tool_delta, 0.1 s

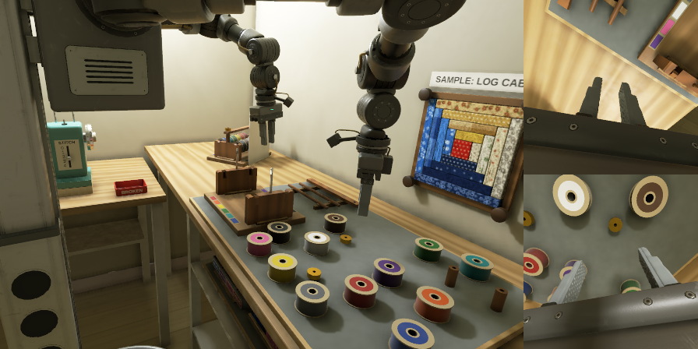R 242 276 676, 0 100 0, 30 0 95, 76. L 30 228 1085, 9 99 4, -70 10 -70, 26. Base. Camera 1206, 1 31 95, 100 -4 0

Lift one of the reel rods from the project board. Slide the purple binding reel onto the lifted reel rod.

R468458515500500520500 L534492543504501485500 B500500500
